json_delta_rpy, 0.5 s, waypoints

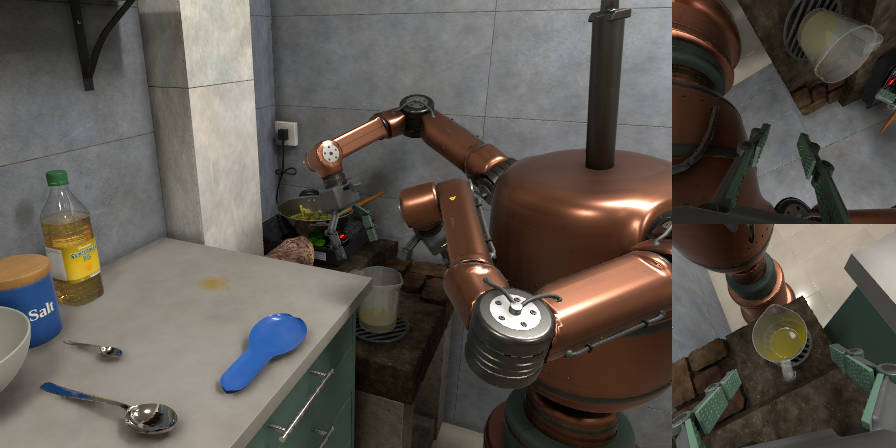R 393 -408 895, -23 33 -91, 85 53 -2, 138. L 263 -204 947, -56 -48 -67, 16 -86 49, 50. Camera 886 718 1428, -33 -88 -35, -93 36 0

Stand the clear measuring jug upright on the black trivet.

{"right": {"position": {"x": 1.0, "y": -1.8, "z": 6.4}, "rotation": {"roll": -0.1, "pitch": 0.4, "yaw": 0.1}}, "left": {"rotation": {"roll": 0.0, "pitch": -0.1, "yaw": 0.0}}}
